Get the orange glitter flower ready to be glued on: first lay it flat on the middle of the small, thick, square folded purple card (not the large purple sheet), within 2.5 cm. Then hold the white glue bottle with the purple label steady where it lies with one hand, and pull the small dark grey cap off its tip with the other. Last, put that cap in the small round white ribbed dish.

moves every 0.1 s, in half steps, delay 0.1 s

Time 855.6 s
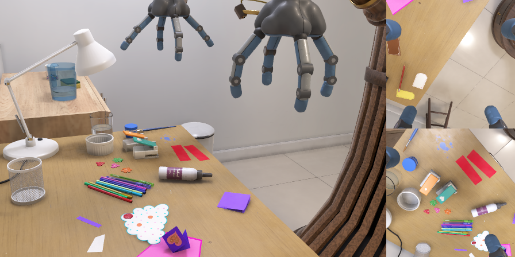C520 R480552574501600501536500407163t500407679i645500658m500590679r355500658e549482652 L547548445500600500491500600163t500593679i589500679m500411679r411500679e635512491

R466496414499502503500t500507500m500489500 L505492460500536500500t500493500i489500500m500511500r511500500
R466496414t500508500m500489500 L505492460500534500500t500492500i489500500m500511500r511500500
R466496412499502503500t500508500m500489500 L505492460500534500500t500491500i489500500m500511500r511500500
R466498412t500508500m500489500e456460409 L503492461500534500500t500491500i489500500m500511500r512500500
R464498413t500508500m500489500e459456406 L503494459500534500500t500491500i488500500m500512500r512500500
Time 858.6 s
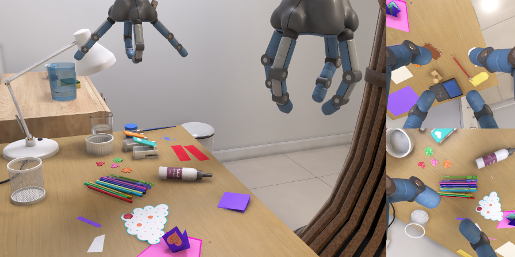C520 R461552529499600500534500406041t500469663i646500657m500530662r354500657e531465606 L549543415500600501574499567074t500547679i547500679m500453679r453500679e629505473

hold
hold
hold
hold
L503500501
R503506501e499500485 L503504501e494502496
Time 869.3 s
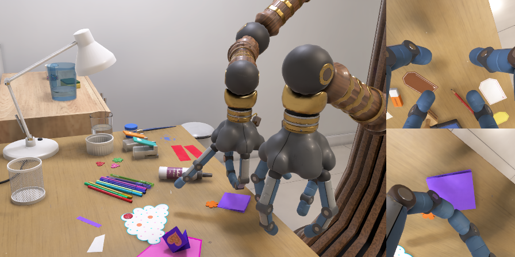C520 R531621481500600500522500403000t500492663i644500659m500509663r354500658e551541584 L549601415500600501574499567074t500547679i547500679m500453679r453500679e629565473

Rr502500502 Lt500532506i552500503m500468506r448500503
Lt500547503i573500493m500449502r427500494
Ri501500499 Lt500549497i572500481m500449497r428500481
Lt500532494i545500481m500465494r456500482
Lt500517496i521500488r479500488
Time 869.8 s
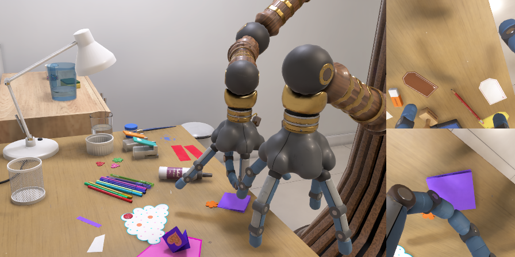C520 R531621481500600500522500403000t500492663i643500661m500509663r357500660e551541584 L549601415500600501574499567180t500600682i624500673m500400682r376500673e629565473

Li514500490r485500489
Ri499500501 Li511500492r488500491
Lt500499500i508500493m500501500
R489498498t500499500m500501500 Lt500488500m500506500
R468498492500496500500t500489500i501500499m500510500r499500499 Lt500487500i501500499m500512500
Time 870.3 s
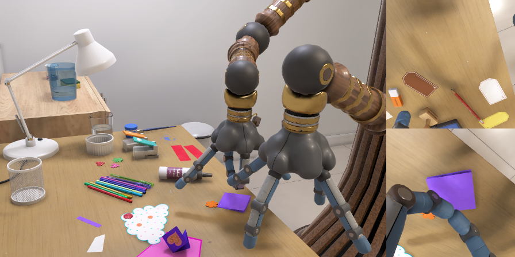C520 R530621481500600500523500403000t500492663i642500661m500509663r357500660e551541583 L549601415500600501574500567195t500607679i643500661m500392679r355500659e629565473

R454498490500494500500t500480502i503500497m500519500r498500498 Lt500489500m500511500
R452498491500494500500t500480500i504500496m500520500r497500497 Lt500494499m500511499
R468498494499496503500 Lt500495500m500511500
Rr496500496 Lt500496500m500511500
Ri505500496 Lt500494500m500512500
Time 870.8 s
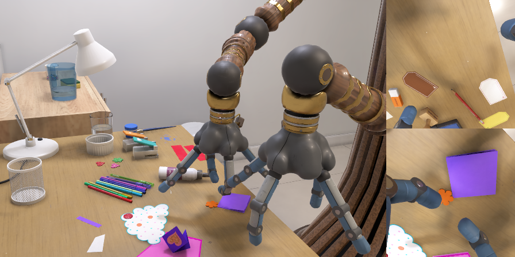C520 R520621478500600500527500404039t500470663i642500661m500529663r357500660e549536578 L549601415500600501574499567164t500593679i644500660m500409679r356500659e629565473

Rr496500496 Lt500493500m500512500
R501498504500500500500 Lt500492500m500512500
Lt500492500m500512500
R494512500 Lt500492500m500512500
R487530498500498500500 Lt500492500m500512500
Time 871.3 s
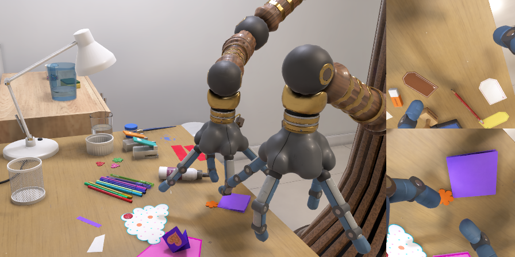C520 R519622478500600500527500404041t500469663i646500657m500531663r357500660e549536577 L549601415500600501574499567133t500581679i644500660m500429679r356500659e629565473

R487538498500496500500 Lt500492500m500512500
R489538498498496501500 Lt500492500m500512500
R491532499 Lt500492500m500512500
R497524503 Lt500489500m500512500
R501514504 Lt500488500m500512499
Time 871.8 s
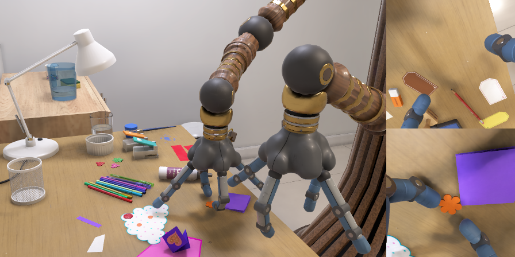C520 R516632477500600500529500404041t500469663i646500657m500531663r357500660e551535573 L549601415500600501574500567106t500570679i644500660m500444679r356500659e629565473

R503510501 Lt500488500m500512494
R503504501 Lt500487500m500512490
R503502503 Lt500487500m500511488
R501500504 Lt500487496m500511489
Rt500501500m500499500r497500497 Lt500487490m500504493
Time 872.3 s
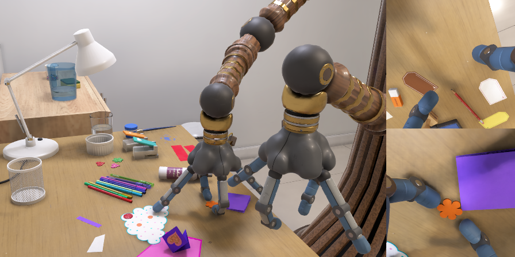C520 R516634477500600500529500404041t500470663i646500657m500530663r357500660e552536572 L549601415500600501574499567067t500549679i644500660m500463668r356500659e629565473

R501500504t500505500m500495500 Lt500489488m500504497
Lt500488488m500502499
Rt500505500m500495500 Lt500490496i501500499m500508497r499500499
Rt500504500m500495500 Lt500504505i502500498m500501500
Rt500504500m500495500 Lt500503502r498500498
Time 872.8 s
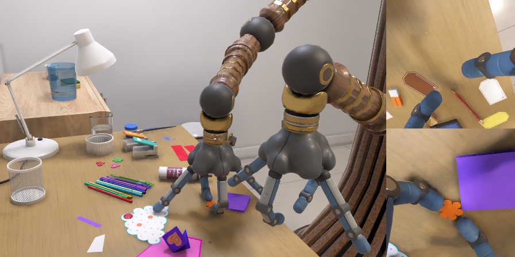C520 R516634477500600500529500404030t500475662i646500657m500525662r358500661e552536572 L549601415500600501574499567040t500531666i643500660m500471662r356500659e629565473

R501500502t500504501 Lt500500496i503500497r498500498
Rt500504501m500496501 Lt500495493
Rt500500499i499500501m500499500 Lt500492494i502500498m500511494r499500499
Rt500501499i496500503m500497498r499500499 Lt500502500i503500497m500500501r498500498
Rt500501498i494500505r501500501 Lt500501500m500502499
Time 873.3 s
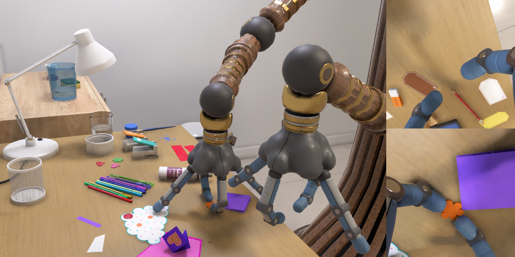C520 R516634477500600500529500404024t500478663i646500657m500522663r358500661e552536572 L549601415500600501574500567036t500529662i642500661m500474660r357500660e629565473

R501502504t500503499i493500506m500497498r502500502 Lt500501501i505500496m500494503r496500496
Ri492500506r502500501
Lm500497501
R501504504 Lr495500496
Rt500502499i494500504r506500505
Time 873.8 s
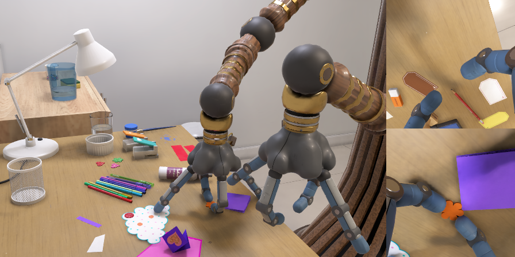C520 R516634477500600500529500404024t500478663i638500664m500522663r360500663e553536572 L549601415500600501574500567042t500531663i646500657m500469663r357500660e629565473

R501506504r508500506
Lr499500499
Ri494500504r503500502
Rr504500503
Rr505500504
hold
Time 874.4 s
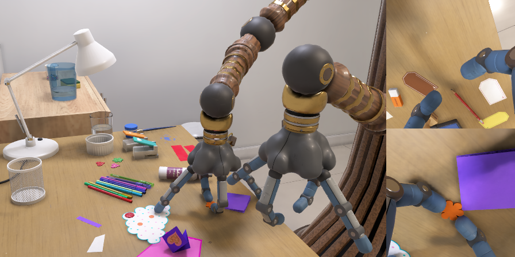C520 R516634477500600500529500404024t500478663i638500664m500522663r361500664e553536572 L549601415500600501574500567042t500531663i646500657m500469663r353500657e629565473

hold
R501496504r503500502
R501484504
R501472504
R503464501500498500500r503500502e487484500
R503464501r503500502e487484498
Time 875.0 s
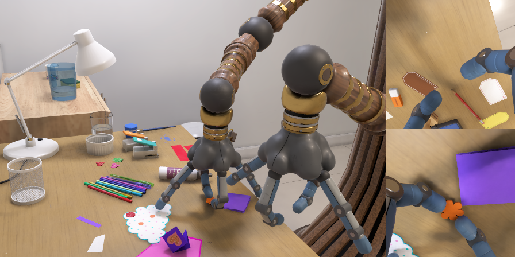C520 R516630477500600500529500404024t500478663i632500668m500522663r365500666e552536573 L549601415500600501574499567042t500531663i646500657m500469663r353500657e629565473

R501468504r503500502
R501480502
hold
hold
hold
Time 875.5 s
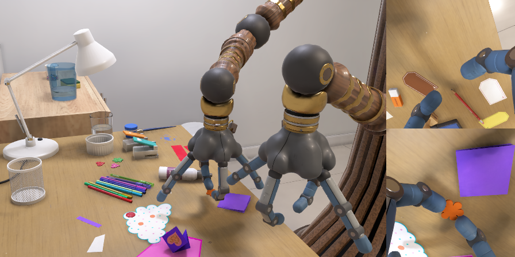C520 R516625477500600500530500405024t500478663i632500668m500522663r368500668e549534575 L549601415500600501574499567042t500531663i646500657m500469663r353500657e629565473

hold
hold
R501488504497500499500 L491488503503500503500e506490468
R501478504493500498500 L485484505506500504500e522484440
R501476504490500497500 L498492507510498503500e532482432
R501466504487500494500 L506498513516498503500e529482442
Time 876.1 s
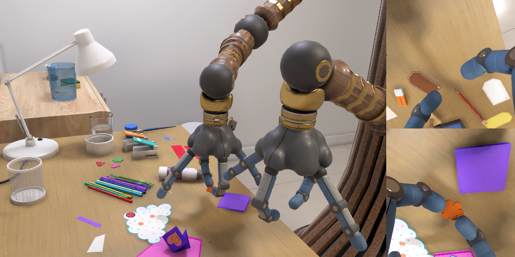C520 R516622477501600497530497405024t500478663i632500668m500522663r368500668e548535577 L546600415498600503574499567042t500531663i646500657m500469663r354500657e631563467

R501442504478500491500 L500490519525498504500e514480453
R502426506471500489500 L489480525530496507500e502478457
R501420508468500488500 L484476529535494509500e497478461
R498420507468500486500 L484476529535496509500e493478468
R499426504468500486500 L486478526535496509500e490480476
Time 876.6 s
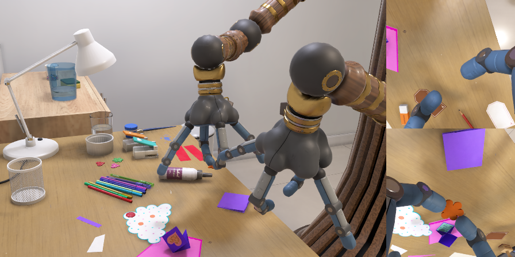C520 R517602477511595470528468409024t500478663i632500668m500522663r368500668e545541596 L544595423492595531572484568042t500531663i646500657m500469663r354500657e635558453

R501436504468500486500 L486478526535496509500e488484483
R503450503468500486500 L484478527535496509500e485486488
R503462503468500486500 L484478527535496509500e488486489
R502470506468498486500 L484478527535496509500e495486485
R501476504466498486500 L484478527533494510500e500488481
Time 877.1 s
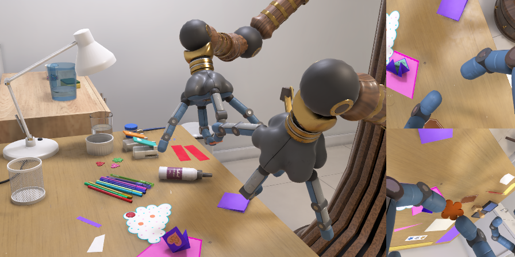C520 R517589476521581446523442422024t500478663i632500668m500522663r368500668e549547606 L539590430483581557571470563042t500531663i646500657m500469663r354500657e634556451

R503480503466500486500 L486480528533494510500e500488483
R503480503468500486500 L486480528533496510500e499488485
R501480504468500488500 L484480529533496510500e499488485
R501482504468500488500 L483480531535496509500e498492488
R501482504466502486500 L483478536535494509500e495498498
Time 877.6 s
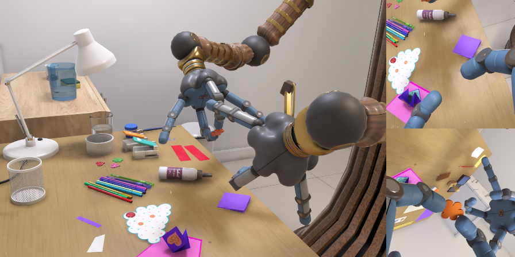C520 R518583476530558424514419444024t500478663i632500668m500522663r368500668e557555612 L534584438474557578572458555042t500531663i646500657m500469663r354500657e635553447

R503480503466500486500 L483478542532496508500e492502509
R503480503468500488500 L483478548532496508500
R503482503468500488500 L482478553533496510500
R503482501466500488500 L481480557533494510500
R503480501468500488500 L480478560533494510500
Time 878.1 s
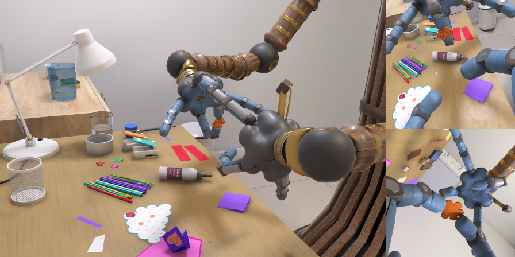C520 R518577475536528411503404471024t500478663i632500668m500522663r368500668e566562613 L528577451467528590574448543042t500531663i646500657m500469663r354500657e634556451

R503482503470500487500 L480478558532496508500
R503484501473500488500 L481480551528496507500
R503488501478502493500 L488486540521498506500
R503492501486502496500 L494490525514498504500
R503496503493500498500 L498496513
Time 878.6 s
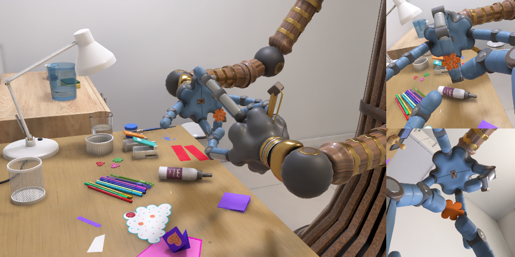C520 R518572475537502407493400495024t500478663i632500668m500522663r368500668e571564610 L523572463463502593576443531042t500531663i646500657m500469663r354500657e633561460

L502498506503500501500
R501498502
hold
L499498509
Rt500503498m499497499 L494498521
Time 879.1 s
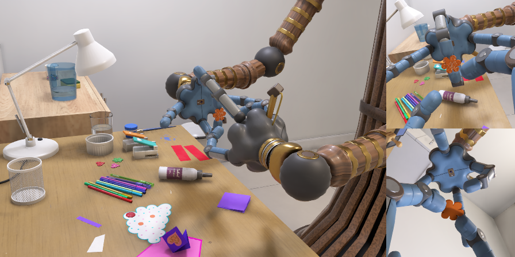C520 R518572475537500407493400497024t500478663i632500668m500522663r368500668e571564610 L522571464463500593576443530042t500531663i646500657m500469663r354500657e632561461

L492498532
L491498537
L490498533
L493498528
L496498525
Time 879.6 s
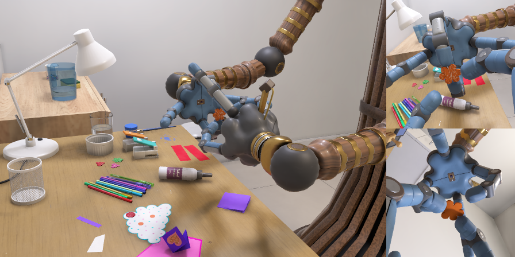C520 R518572475537500407493400497024t500479662i632500668m499523663r368500668e571564610 L520571472463500593576443530042t500531663i646500657m500469663r354500657e633563464

L496498520
L495498516
L496498514
L498498511
hold
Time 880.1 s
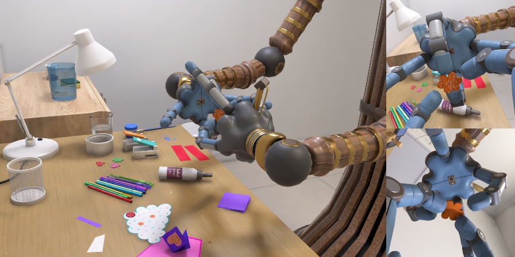C520 R518572475537500407493400497024t500479662i632500668m499523663r368500668e571564610 L518571476463500593576443530042t500531663i646500657m500469663r354500657e633564467

L501498504
Lt500497500m500502500
Lt500494500m500505500
Rt500502499m501496498
Lt500495500m500505500
Lt500495500m500505500
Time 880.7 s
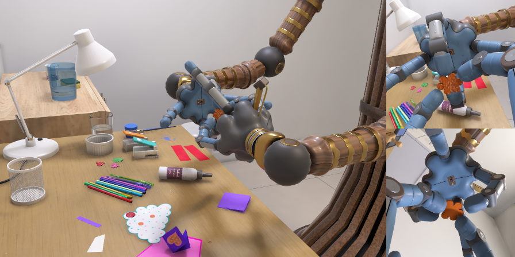C520 R518572475537500407493400497024t500479663i632500668m500522663r368500668e571564610 L518571477463500593576443530032t500525663i646500657m500473663r354500657e633564467

Lt500495500m500505500
Lt500498500m500505500
Lt500500499i498500502m500501499r502500502
Li496500503r504500503
Lt500498499m500502498
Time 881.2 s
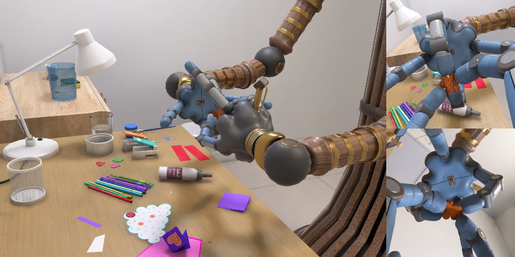C520 R518572475537500407493400497024t500479663i632500668m501522664r368500668e571564610 L518571477463500593576443530024t500521663i646500658m500478663r354500658e633564467

Li497500502r503500502
Li497500503r503500503
Li497500503r503500503
Lm500501500
Li499500500r501500500
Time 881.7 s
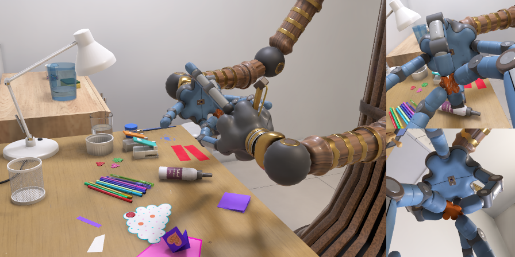C520 R518572475537500407493400497024t500479663i632500668m500522664r368500668e571564610 L518571477463500593576443530021t500520663i640500662m500479662r360500662e633564467

hold
Rm499496497 Li500500499r500500499
hold
hold
hold
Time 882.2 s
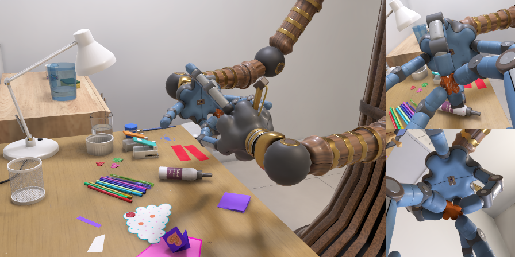C520 R518572475537500407493400497024t500478663i632500668m500522663r368500668e571564610 L518571477463500593576443530021t500520663i639500662m500479662r361500662e633564467

Lt500499500
Lt500501500m500499500
Lt500502500
hold
Lt500501500m500499500
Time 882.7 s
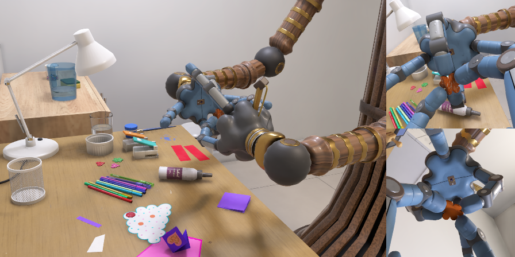C520 R518572475537500407493400497024t500478663i632500668m500522663r368500668e571564610 L518571477463500593576443530023t500521663i639500662m500479662r361500662e633564467

hold
Rt500501499m500498499
Rt500501500m500499500
Rt500499500m500501500
Rt500498500m500502500
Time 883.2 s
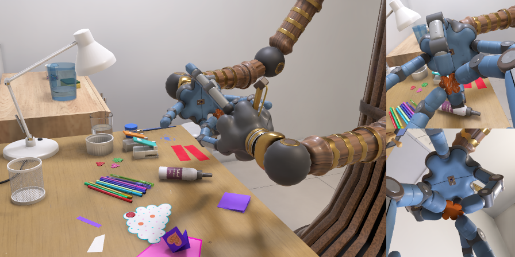C520 R518572475537500407493400497024t500478663i632500668m500522663r368500668e571564610 L518571477463500593576443530024t500521663i639500662m500478662r361500662e633564467

Rt500497500m500503500
Rt500497500m500503500
Ri505500497r495500496
Ri509500493r491500493
Ri511500492r489500492
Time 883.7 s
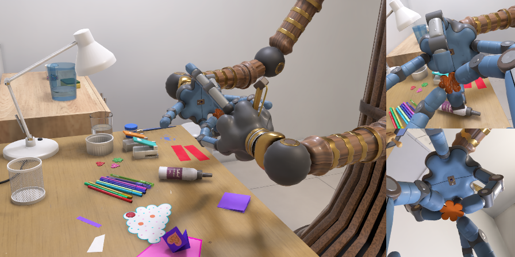C520 R518572475537500407493400497031t500475663i634500667m500525663r366500667e571564610 L518571477463500593576443530024t500521663i639500662m500478662r361500662e633564467

Ri509500493r491500493
hold
Ri503500498r498500498
Rr497500497
Rt500495500i501500499m500504500
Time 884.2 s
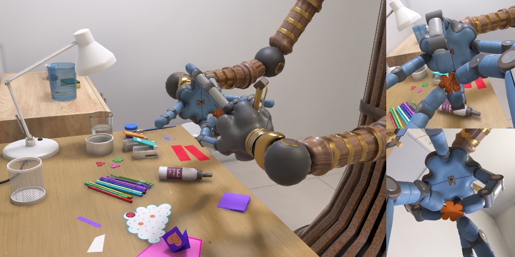C520 R518572475537500407493400497031t500475663i646500658m500526663r357500661e571564610 L518571477463500593576443530024t500521663i639500662m500478662r361500662e633564467

Rr496500496
Rr496500496
Rt500499500i503500497
R499498511
R491498530
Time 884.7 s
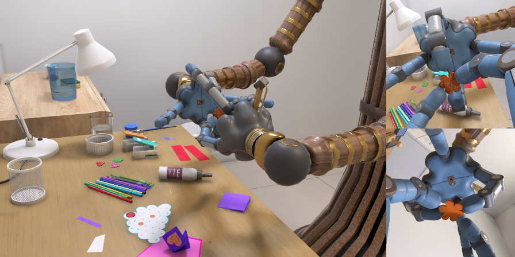C520 R518572475537500407493400497039t500470663i643500660m500529663r357500660e571564610 L518571477463500593576443530024t500521663i639500662m500478662r361500662e633564467

R482498553503500501500
R474500572505498502500e489496531
R473504575511496507500e482490534 L503500503496502501500
R475508563520494514500e472486529 L503504503491504503500
R481512549527492518500 L506506500484508503500
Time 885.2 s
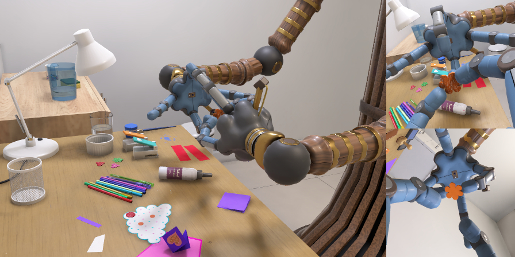C520 R511573493538511408499401488039t500470663i644500660m500529663r357500660e570564618 L518572477464503593578445531024t500521663i639500662m500478662r361500662e632564466

R483514542530490519500 L508510497479514505500
R484514539530490519500 L509512497473516507500
R482512540530492519500 L510516499470518506500
R485512541530492519500 L510514499468518507500
R485514541528492520500 L511514501468518507500e484476472
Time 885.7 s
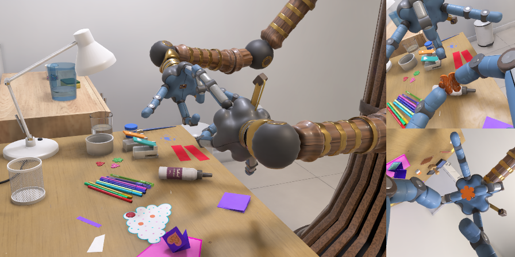C520 R506578503540540417516408464039t500470663i644500660m500530663r357500660e563560623 L520577476476522595584456531024t500521663i639500662m500478662r361500662e629560462

R486512539528492520500 L511514501470518506500
R486514539531492521500 L510516499471518508500
R484514539531492521500 L510516499471518508500
R486514539530492519500e462468513 L511514501470518506500
R486512539530492519500 L511514501468518507500e496482476
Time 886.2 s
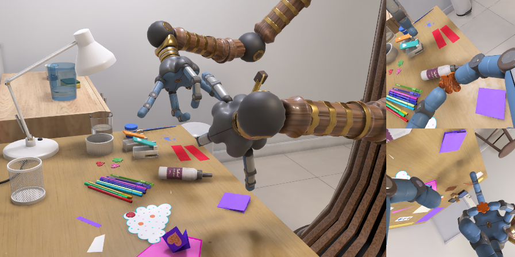C520 R501584515534570437538429441039t500470663i644500660m500530663r357500660e554553628 L524583475491550586592472526024t500521663i639500662m500478662r361500662e626555456

R484514539530492519500 L511514502469518508500e502480468
R487516536530492519500 L511514501471516508500e502480468
R487514536530492519500 L511516501470516506500e500480468
R486514539530492519500 L511516502470518506500e500478468
R486516539530492519500 L510516503471518508500e500480475
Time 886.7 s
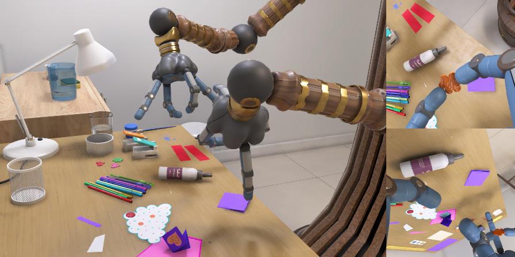C520 R496589526524588460553453429039t500470663i644500660m500530663r357500660e549548631 L526588475499570571597484517024t500521663i639500662m500478662r361500662e628552450

R486516539530492519500 L510520505471518508500e497488486
R486516539530492519500 L509522508471518508500
R485514537530492519500 L510524509471516508500
R487514536527494518500 L508526512470516506500
R489512531525494517500 L507528514470518506500
